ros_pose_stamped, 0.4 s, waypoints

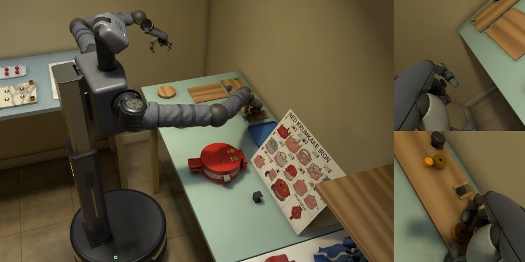R 725 -87 6, 0 0 -100, 92 39 0, 21, tips 17 22 106, 17 72 107, 6 43 75, -10 40 66, -21 39 60. L 451 402 184, 0 0 -100, -98 18 0, 42, tips 15 -7 118, 15 -86 120, 7 -43 74, -10 -40 66, -21 -39 59. Base. Camera -292 -1373 1295, 37 66 -66, 89 -46 4
right_pose: {position: {x: 0.7251, y: -0.0870, z: 0.0063}, orientation: {x: -0.554, y: -0.833, z: 0.000, w: 0.002}}
right_gripper: {position: 0.0214}
right_thumb: {thumb_x: 0.0167, thumb_y: 0.0216, thumb_z: 0.1063}
right_index: {index_x: 0.0169, index_y: 0.0724, index_z: 0.1074}
right_middle: {middle_x: 0.0061, middle_y: 0.0435, middle_z: 0.0746}
right_ring: {ring_x: -0.0098, ring_y: 0.0403, ring_z: 0.0659}
right_little: {little_x: -0.0213, little_y: 0.0388, little_z: 0.0597}
left_pose: {position: {x: 0.4511, y: 0.4023, z: 0.1836}, orientation: {x: -0.640, y: 0.769, z: 0.000, w: 0.001}}
left_gripper: {position: 0.0422}
left_thumb: {thumb_x: 0.0154, thumb_y: -0.0074, thumb_z: 0.1184}
left_index: {index_x: 0.0154, index_y: -0.0859, index_z: 0.1197}
left_middle: {middle_x: 0.0067, middle_y: -0.0435, middle_z: 0.0741}
left_ring: {ring_x: -0.0097, ring_y: -0.0403, ring_z: 0.0656}
left_little: {little_x: -0.0214, little_y: -0.0393, little_z: 0.0592}
base: {forward: 0.0000, left: 0.0000, turn_left: 0.000}

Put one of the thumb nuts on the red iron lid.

right_pose: {position: {x: 0.7246, y: -0.0870, z: 0.0069}, orientation: {x: -0.554, y: -0.833, z: 0.000, w: 0.001}}
right_gripper: {position: 0.0131}
right_thumb: {thumb_x: 0.0167, thumb_y: 0.0266, thumb_z: 0.1063}
right_index: {index_x: 0.0180, index_y: 0.0645, index_z: 0.1074}
right_middle: {middle_x: 0.0061, middle_y: 0.0429, middle_z: 0.0740}
right_ring: {ring_x: -0.0102, ring_y: 0.0404, ring_z: 0.0651}
right_little: {little_x: -0.0210, little_y: 0.0386, little_z: 0.0595}
left_pose: {position: {x: 0.4514, y: 0.4023, z: 0.1833}, orientation: {x: -0.640, y: 0.769, z: 0.000, w: 0.002}}
left_gripper: {position: 0.0423}
left_thumb: {thumb_x: 0.0154, thumb_y: -0.0074, thumb_z: 0.1183}
left_middle: {middle_x: 0.0066, middle_y: -0.0438, middle_z: 0.0732}
left_ring: {ring_x: -0.0097, ring_y: -0.0402, ring_z: 0.0654}
left_little: {little_x: -0.0212, little_y: -0.0393, little_z: 0.0589}
base: {forward: -0.0002, left: 0.0000, turn_left: 0.001}
